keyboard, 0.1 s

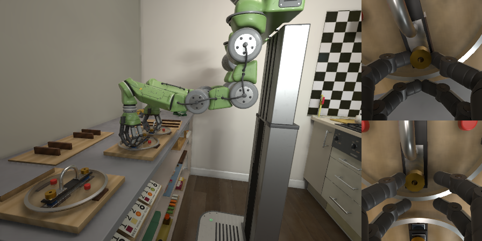R -164 281 1003, -1 100 0, 98 1 -20, 31, tips 18 -25 147, 18 22 147, -18 22 147, -18 -22 147. L -225 286 767, 0 100 -1, 88 0 -48, 17, tips 18 15 146, 18 -18 146, -18 -6 142, -18 6 142. Base. Camera 344, 1 22 98, 100 -3 0

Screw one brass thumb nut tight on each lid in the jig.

R> a11 r1 w4 x5 thumb 0 1 0 L> x15
